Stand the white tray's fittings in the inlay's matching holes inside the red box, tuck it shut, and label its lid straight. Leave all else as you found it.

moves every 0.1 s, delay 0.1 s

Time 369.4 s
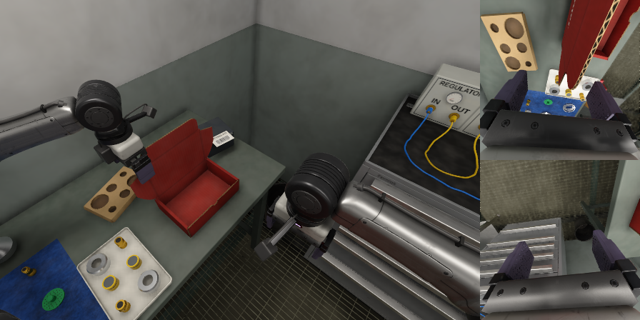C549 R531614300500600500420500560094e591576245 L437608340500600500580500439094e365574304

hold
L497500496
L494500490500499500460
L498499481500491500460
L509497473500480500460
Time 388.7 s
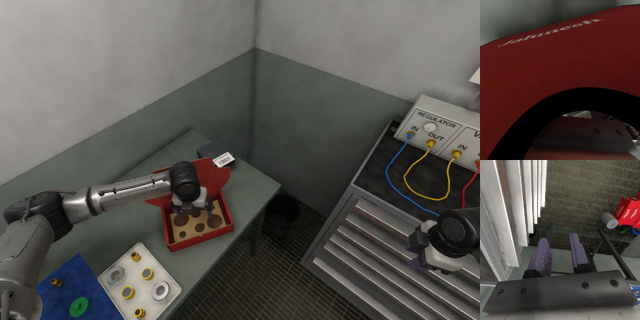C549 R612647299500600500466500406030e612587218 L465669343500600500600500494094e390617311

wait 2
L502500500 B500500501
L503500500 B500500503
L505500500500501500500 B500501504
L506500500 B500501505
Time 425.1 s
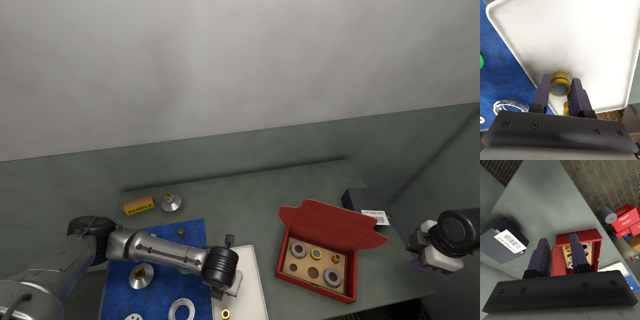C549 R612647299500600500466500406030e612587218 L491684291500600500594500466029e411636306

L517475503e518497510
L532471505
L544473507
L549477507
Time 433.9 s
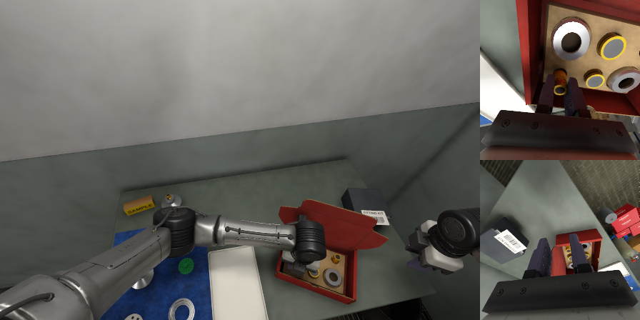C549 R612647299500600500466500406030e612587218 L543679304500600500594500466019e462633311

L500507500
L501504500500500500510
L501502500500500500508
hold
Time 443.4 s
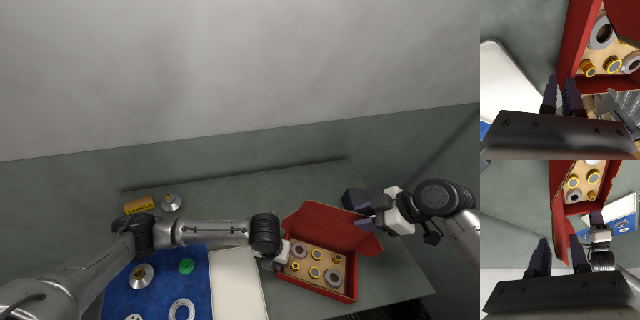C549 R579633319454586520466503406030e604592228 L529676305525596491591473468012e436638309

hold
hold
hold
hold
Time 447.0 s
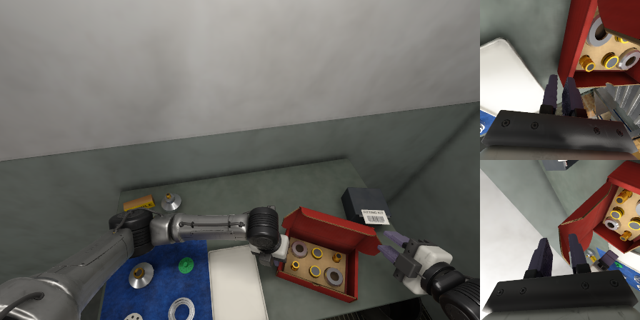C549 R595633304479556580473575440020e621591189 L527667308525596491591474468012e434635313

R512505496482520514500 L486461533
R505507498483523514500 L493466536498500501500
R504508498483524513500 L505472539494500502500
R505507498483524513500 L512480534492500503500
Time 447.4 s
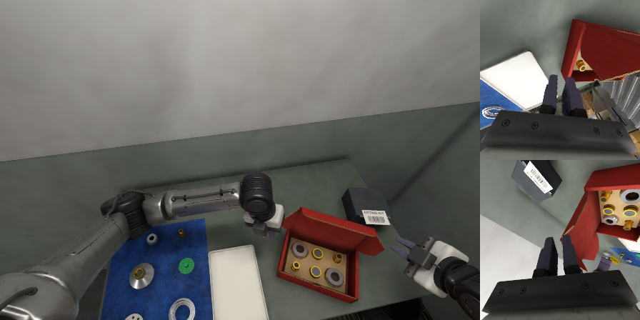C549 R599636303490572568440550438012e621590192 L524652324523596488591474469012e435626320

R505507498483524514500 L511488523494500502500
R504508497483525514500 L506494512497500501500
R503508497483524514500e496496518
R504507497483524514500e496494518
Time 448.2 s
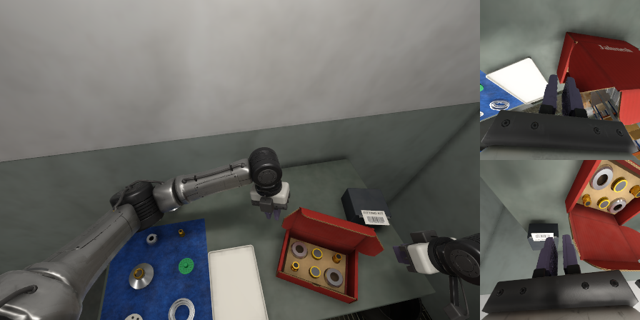C549 R602642300490595530401493489012e617589206 L527649330521596481592474471012e440623322

R502506497483524513500
R501507499482523514500
R501509502481521513500
R501511507484514510500
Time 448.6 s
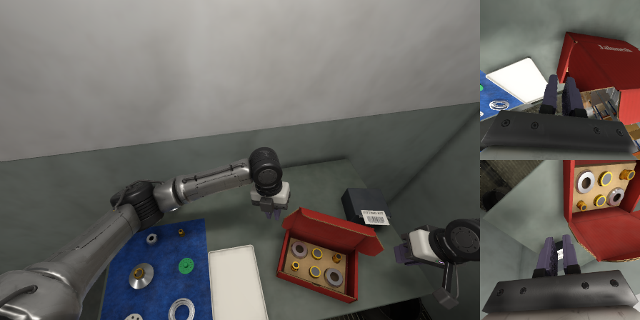C549 R603645300477597509407476527012e613590214 L527649330521596481592474471012e440623322

R501513512488506506500
R500510510493501503500
R500504505497500501500
hold
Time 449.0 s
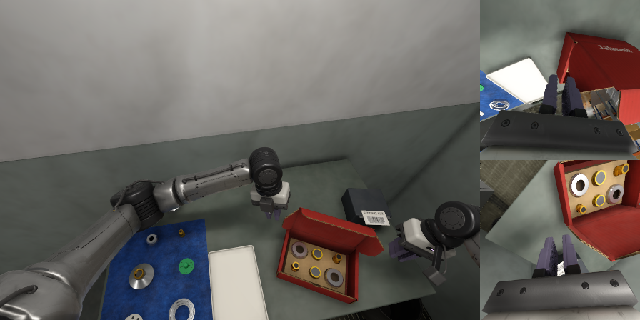C549 R603649303471596499410474535012e607592224 L527649330521596482592474471012e440623322

hold
R499500501 L501500500
R495500505501499499500 L505500501501500500500
R491499508502499499500 L511499500
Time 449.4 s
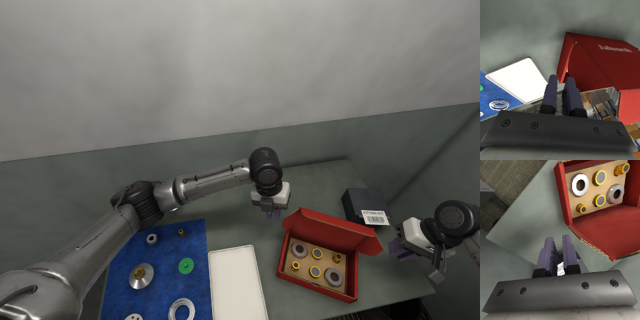C549 R602649304472596499410474535012e607592224 L528649330521596482592474470012e441623322

R485499505e500497502 L514499495501499500500
R482499500 L515499490
R480500499 L515500487
R480501499499500500500 L515501487
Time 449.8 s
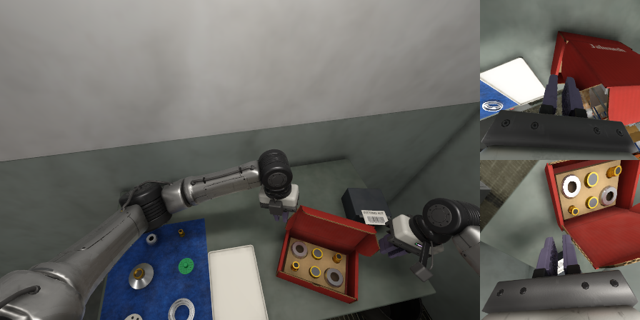C549 R595648305473596500410474534012e607591224 L534648327521596483592475471012e446624321

R484506493495500502500 L511504486497500500500
R488511485491500504500 L505507484494500502500e506503496
R491516480489500504500 L499511482492500503500
R492518481489500504500 L496514481490500503500
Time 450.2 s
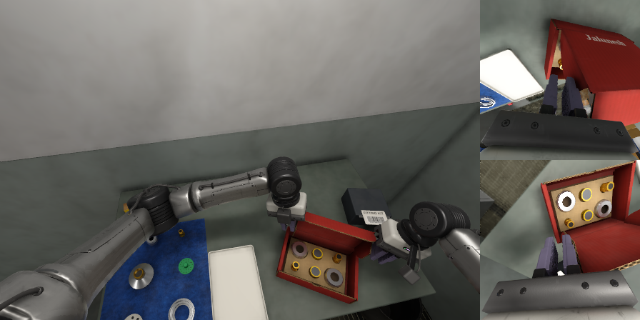C549 R590653300469595490411475537012e606594224 L537651320519595476593475473012e449626320

R493520482 L494518481490500503500
R493520483 L494519483493500503500
R494520484502500499500 L494519484498500501500
R494524484504500498500 L495519484502501499500
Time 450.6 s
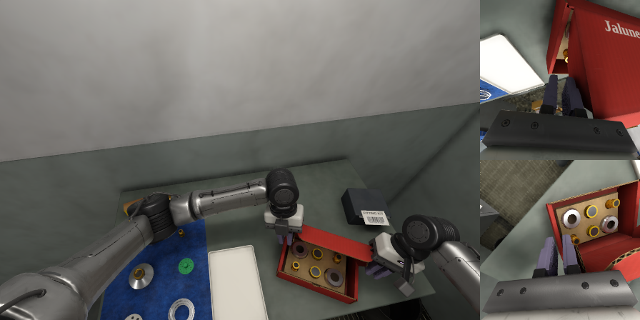C549 R587659293467594487411474538012e608598220 L535658313516593467594475475012e447630316

R494527485507500497500 L494520485505501498500
R495527489510500496500 L495520488508500497500
R498524493511500495500 L497520491511500496500
R501520494510500496500e505507484 L497520493512500496500
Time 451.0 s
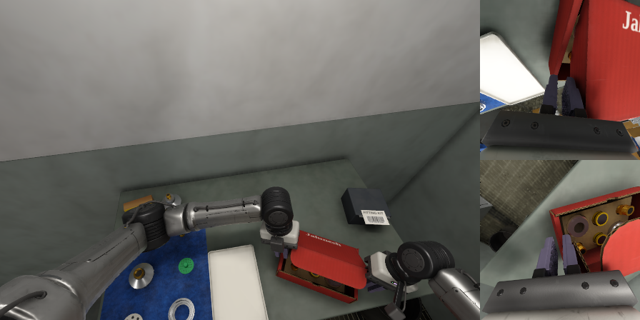C549 R586669289472596500410474534012e611603211 L533667308519596478593475472012e443634313

R505512495508500497500e506501486 L496517496511500496500
R510502494505500498500 L494515498509500496500
R510486494 L496513500506500498500
R507472495501499499540 L498512500
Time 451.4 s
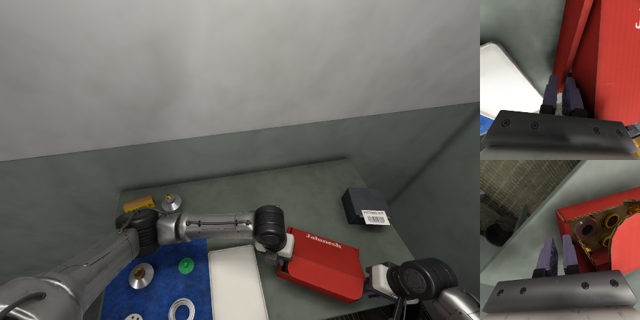C549 R589670286475597508409474532012e614602205 L531673307524597491591474469012e438637311

R501462497501494498540 L499510501501500500500
R496460499501488497540 L500508501
R491471501501480494540 L500505501
R489485503501473492540
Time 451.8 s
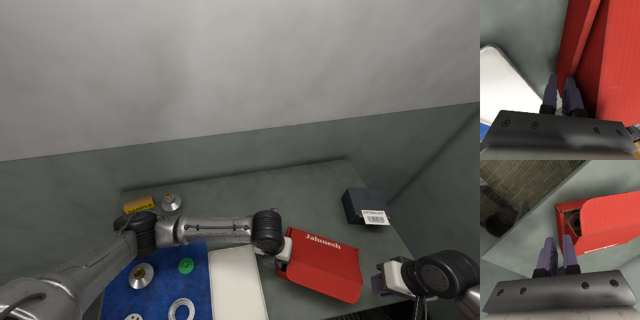C549 R587655285479598506403479515020e616594204 L531675306525596492591474468012e438638310

R487493504500470492540e496489517
R487493504501469491540e496488517
R488493504501469491540e496489515
R488494504501469492540
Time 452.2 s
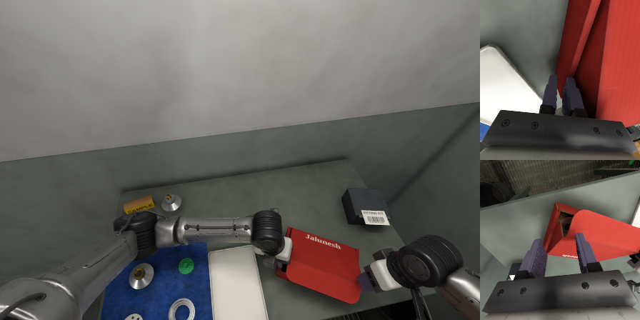C549 R582652287491600500405492470056e615590212 L531676306525596491591473468012e438638310

R486496506500469493534
R484499507499469495500
R479506510497469500500
R477513513495470504500
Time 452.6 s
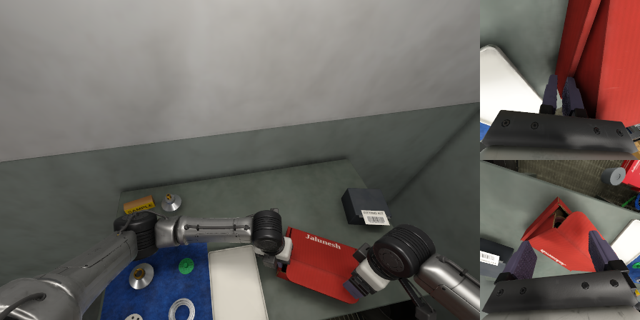C549 R575652290498600496428496430090e611589220 L531676306525596491591473468012e438638310

R475516514494470505500
R476515513494471505500e479506528
R482511510495478504500
R489507506497486502500
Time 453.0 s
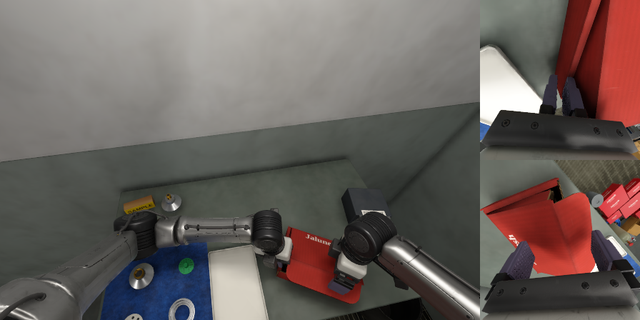C549 R565658296494599486462485409090e602592231 L531676306525596491591473468012e438638310

R495503502499493501500
hold
hold
hold
R501504502500502500500
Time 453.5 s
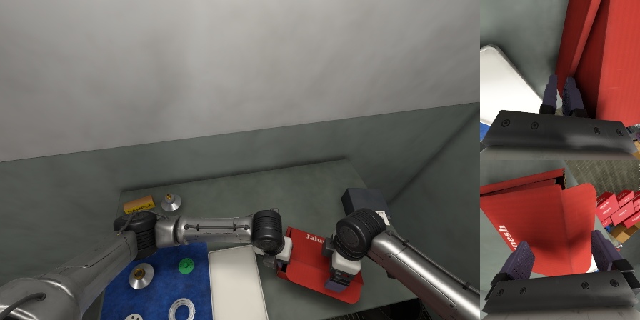C549 R564659296494599485468484407090e601593232 L531676306525596491591473468012e438638310

R501509504499502500500
R501511505499502500500
R501511505
R501510504
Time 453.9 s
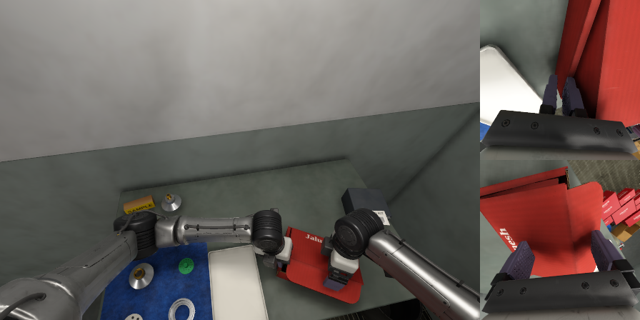C549 R564663298494598484465483408090e599595233 L531676306525596491591473468012e438638310

R501508503500500500497
R501505502
R501503501
hold
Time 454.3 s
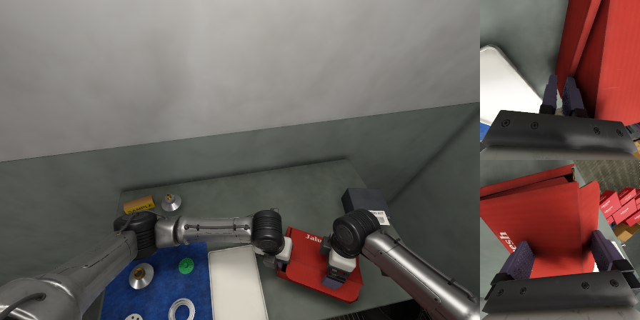C549 R564665299494598483466482408088e598597234 L531676307525596491591473468012e438638310

R501501501501500499497
hold
R500500500501500500497
hold
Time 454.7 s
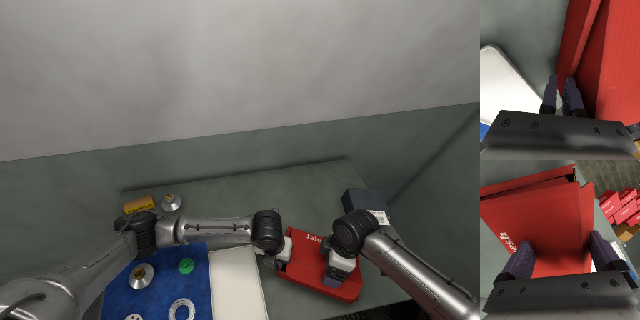C549 R564665299494599484466483408084e598596234 L531676307525596491591473468012e438638310

R500501500500500500497
hold
R500501500500501500497
hold
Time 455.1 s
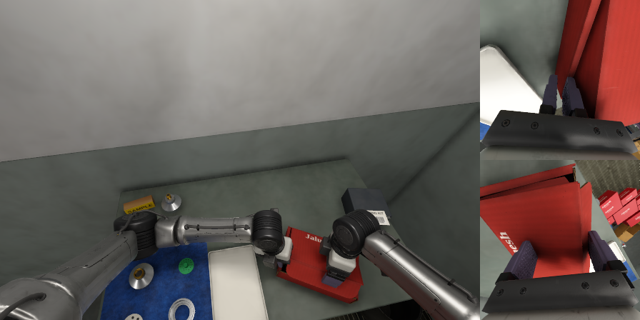C549 R564665299494599484466483408080e598596234 L531676306525596491591473468012e438638310

R500501500500500500497
hold
R500501500500501500497
hold
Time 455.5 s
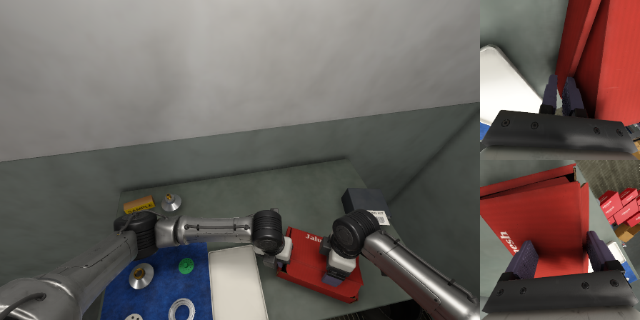C549 R564665299494599484466483407076e598596234 L531676306525596491591473468012e438638310

R500501500499500500497
hold
R500501500500501500497
hold
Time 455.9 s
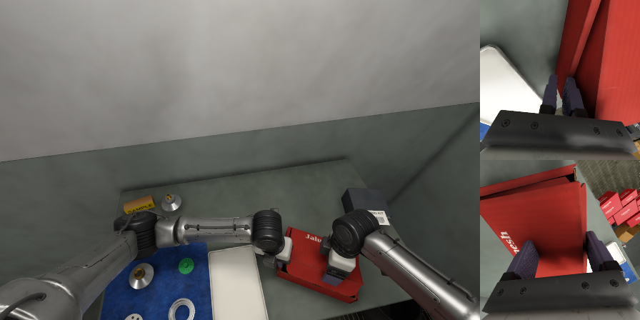C549 R564665299495599484466483407074e598596234 L531676306525596491591473468012e438638310

R500501499500501501497
hold
R500502499499500500497
R500502500499500500497
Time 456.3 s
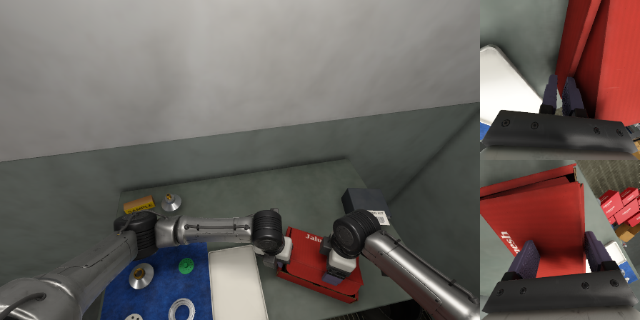C549 R564665299494599485466484407071e598596234 L531676306525596491591473468012e438638310

R500502500499501500497
R500503499501501500497
R500505498503501499497
R499509497507501497497
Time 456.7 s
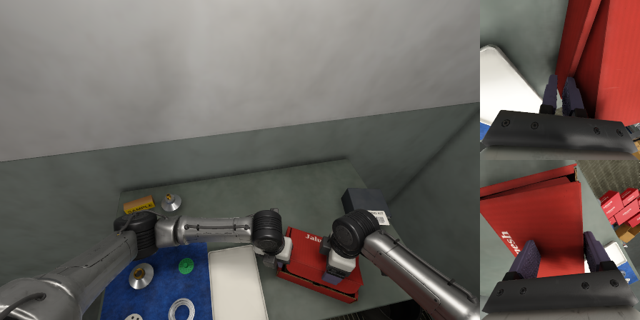C549 R564665299495599486466485407069e599597233 L531676306525596491591473468012e438638310

R499514496511500496497
R499514496512500496497
R499511497509501497497
R500507498505501498509
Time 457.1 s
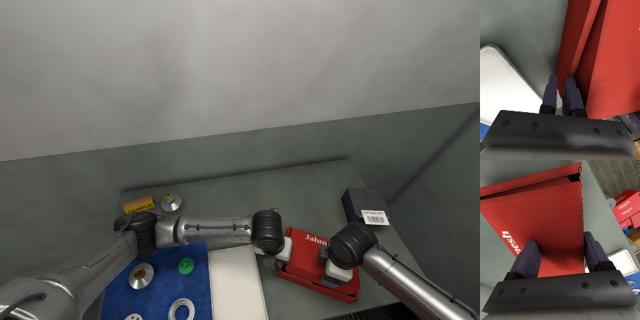C549 R564670298501600502465503406066e602598228 L531676307525596491591473468012e438638310

R500505499 L499505501
R500504499500500500500 L498502502
R500504499500500500500 L497497503500501501500
R500504499 L493489505500501501517
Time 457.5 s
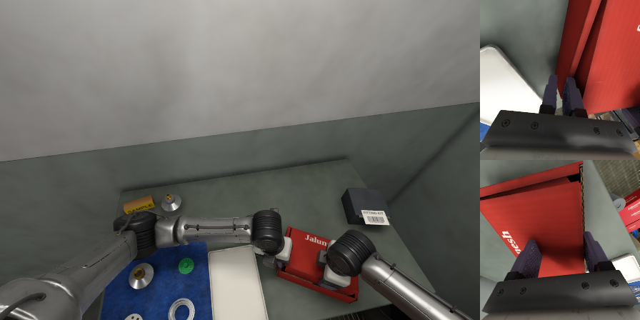C549 R564671298502600506466507406068e602599228 L530675307525596491591473468013e437637310

R499503499498501501500e499498502 L489480508500501500500
R499504498495500502500 L482474510501501500500
R499505497493500503500 L474471512
R498507497493500503500 L468470514
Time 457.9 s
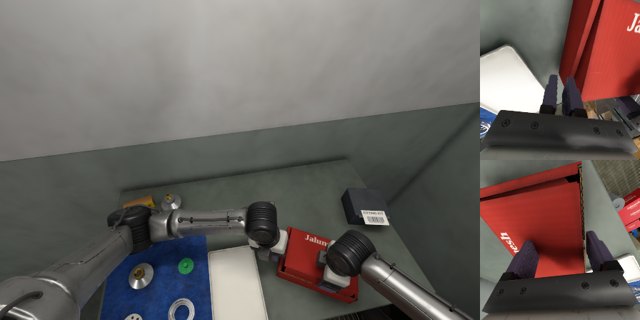C549 R564671297501600503465503406076e601599229 L524667310525597492590474466016e430633314

R498509497494500502500 L468471514
R499510498495500502500 L474476511
R499509498496500502500 L482484507
R499507498497500501500 L490491504
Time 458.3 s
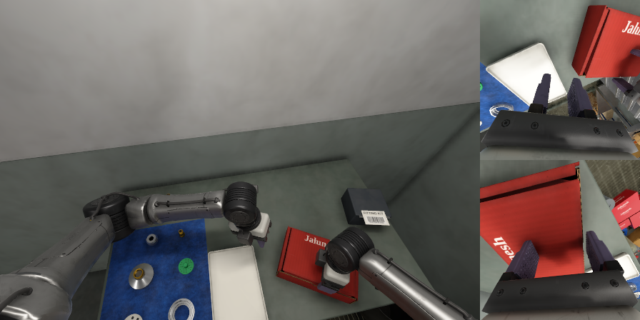C549 R564674297498600496465495406076e600600230 L512655315525597492591474466030e420626318

L496497501
hold
hold
hold
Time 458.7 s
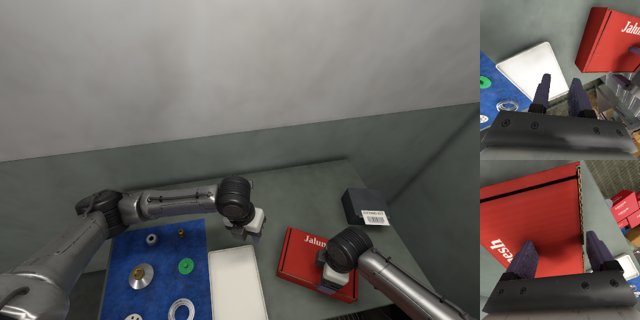C549 R564675297498600495465494407076e599601230 L511654316524597491591474466030e419626318

hold
R499494498499500501460
R500484499500500500460
R507473504504499499460
R515468510509498499500
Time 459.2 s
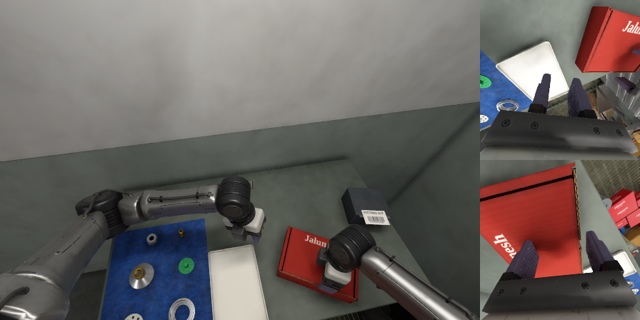C549 R565669297499600497465496406068e602597229 L510654316524597491591474466030e419626318

R522477515514498498460
R526492517517497497467e513493485
R528500517519497497500 Le500497502
R528499518519497497500
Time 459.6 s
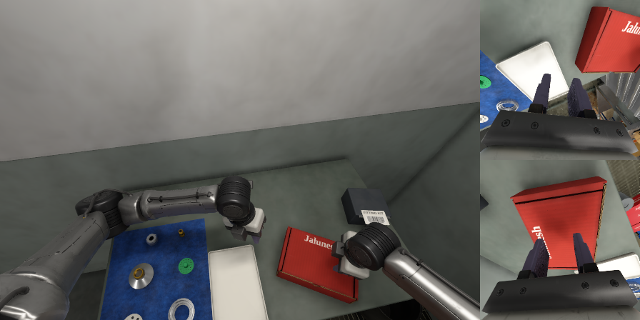C549 R575662304502598521469520407032e607594223 L511654316524597491591474466030e419625318

R528499518519497496500
R528499518519497496500 L500500500
R528499517519497497500
R529498518520497497500
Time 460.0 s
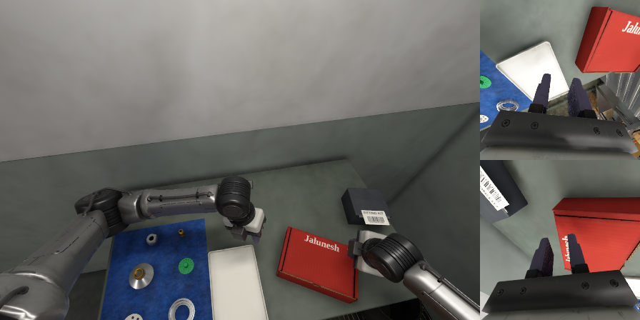C549 R587662312505588547475546415026e610596216 L510654316524597491591474466030e419625318

R529497518520497497500
R527498517519497497500
R527501517519498497500
R526505516520498496500
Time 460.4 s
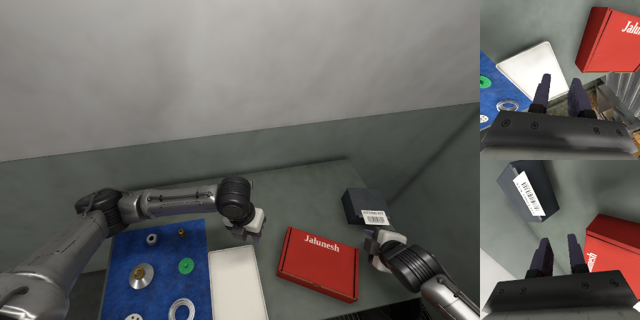C549 R599661319506571570481570431026e611602211 L511654316524597491591474466030e419625319

R523510515520497496500
R521514514519497497500
R521516514519497497500
R520516512518498497500
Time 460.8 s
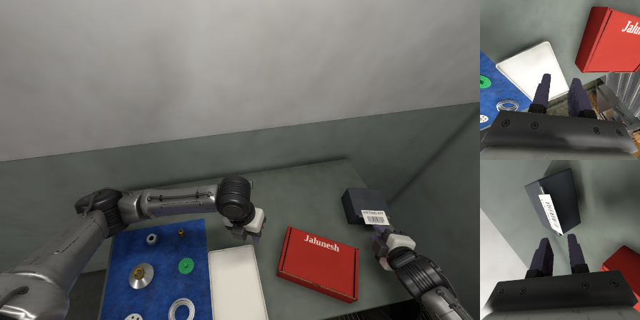C549 R609666326505548588488587453026e606614209 L511654316524597491591474466030e419625319

R515513508514498498500
R509509505509499499500
R505504503505500499500
hold
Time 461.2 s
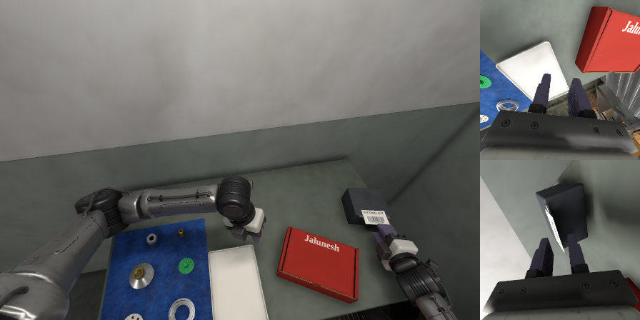C549 R614670328504535594491594466026e600622211 L511654316524597492591474466030e419625318

hold
R500501505
R500501511
R500500514
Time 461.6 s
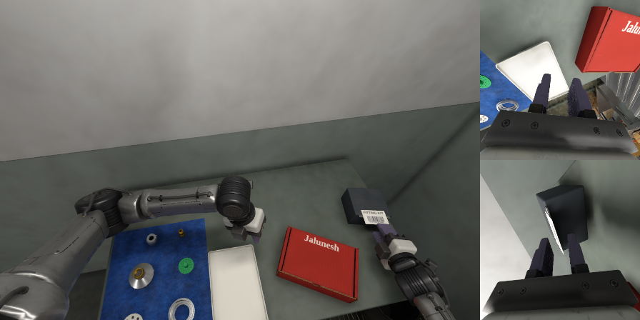C549 R614670330504534594492594466026e599621213 L511654316524597491591474466030e419625319

R500499514
R501500511
R500500507500500500474
R500501503
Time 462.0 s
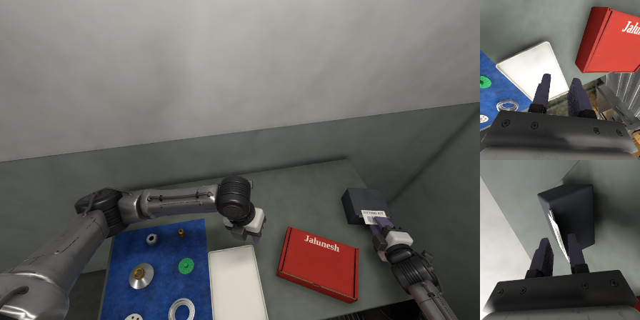C549 R614670335504534594492594466026e597620219 L511654316524597492591474466030e419625318

R500500502
hold
R500498501500500501500
R500497500499501502500
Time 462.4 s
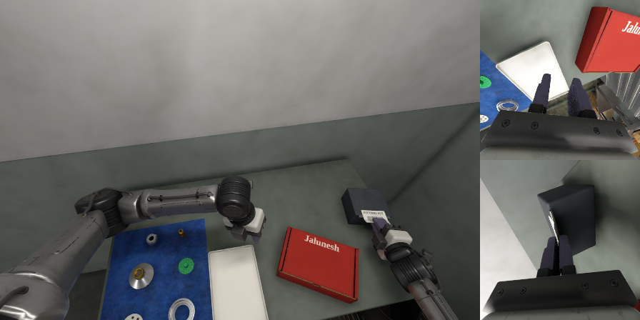C549 R614671335504535594491594466002e596619220 L511654316524597491591474466030e419625319

R500494501
R500493501500501503500
R500493500
hold
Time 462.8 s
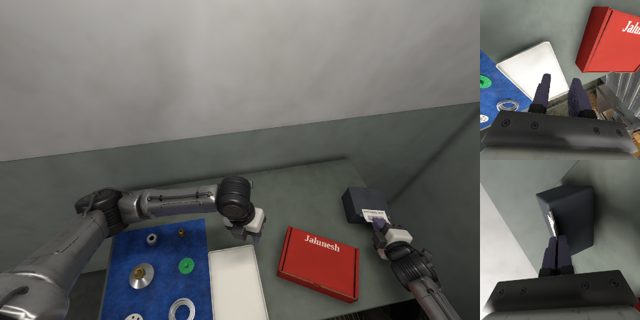C549 R614669336504536593490593464000e598617220 L510654316524597491591474466030e419625319

L501500500
R500501499500500502500
R500501500
hold
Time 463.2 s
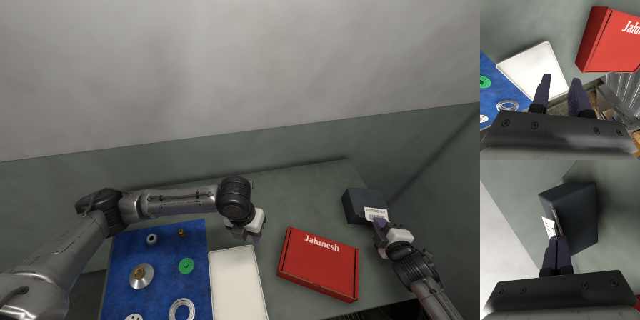C549 R614669336504536593488593465000e598617220 L511654316524597491591474466030e419625319

hold
R499495500499499498500
R498490500497498495500
R493486496492499494500
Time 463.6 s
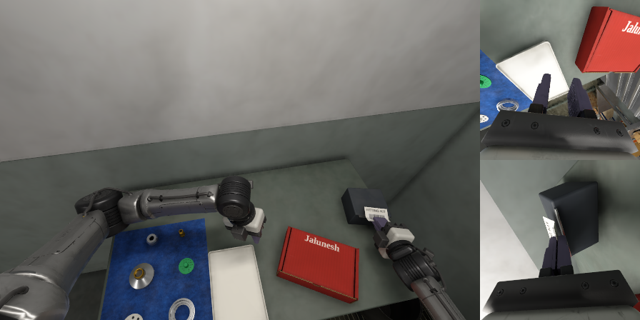C549 R613667336504537593491592463000e600615220 L511654316524597491591474466030e419625319

R484487491487500495500
R473490486484502499500
R466496483483504502500
R463498481482505504500
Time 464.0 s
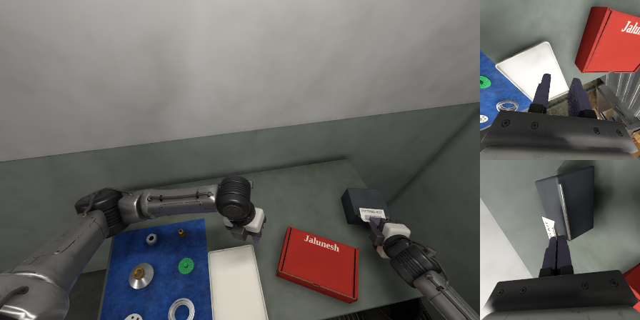C549 R603662330508556582492583444000e607605217 L511654316524597491591474466030e419625319

R463498480482505504500
R464498480482505504500
R463498480482505504500
R463497481482505503500
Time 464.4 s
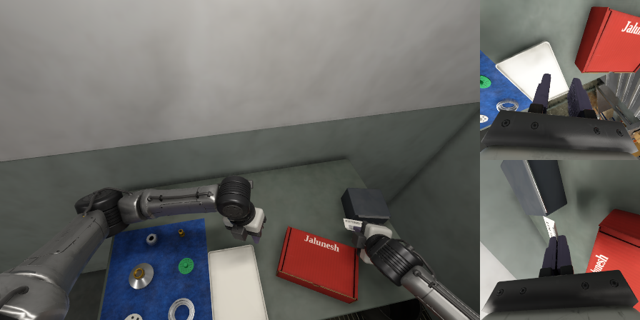C549 R588661322510576564483565426000e608597219 L511654316524597491591474466030e419625319

R463497481481506503500
R462497481481506504500
R462497481482505504500e491489518
R463500480482505504500
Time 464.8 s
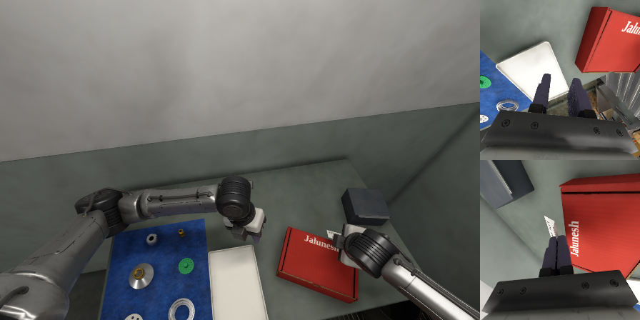C549 R572660313510591541474542413000e606593226 L511654316524597491591474466030e419625318

R466503482484505504500
R477510488489504503500
R488515495494502501500
R497512498
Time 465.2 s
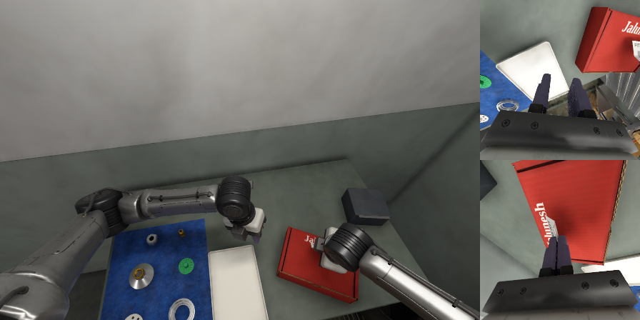C549 R562664308509596525468526409000e601594231 L511654316524597491591474466030e419625319

hold
hold
hold
R499504498
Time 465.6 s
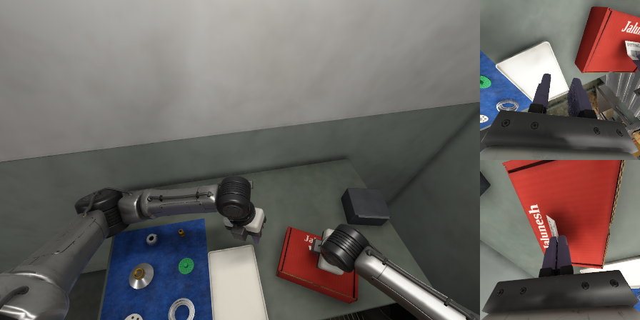C549 R562665307509597524468526409000e601594231 L511654316524597491591474466030e419625319

R498509495
R497513493500499500500
R497513493
R498513494
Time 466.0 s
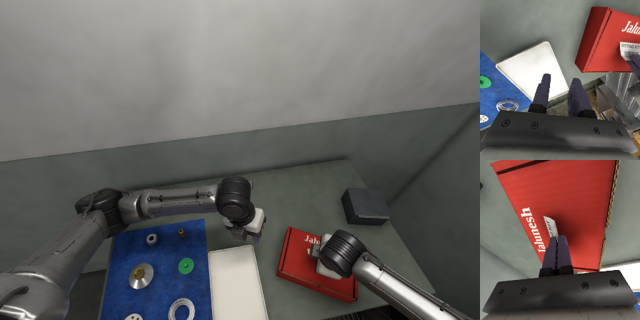C549 R561669305509597524469526409000e601597230 L511654316524597491591474466030e419625319

R498512495
R499510497
R500507498
R500505499
